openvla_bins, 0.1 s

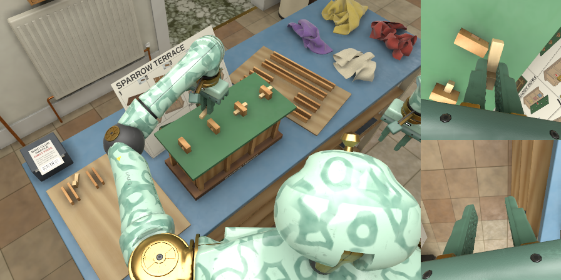R 489 3 887, -1 54 84, -75 -56 36, 34. L -9 -94 959, -1 55 83, -82 -48 31, 11. Base. Camera 1005, 0 -55 -83

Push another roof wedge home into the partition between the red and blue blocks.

128 128 128 128 128 128 79 142 127 133 128 136 141 0 128 128 128
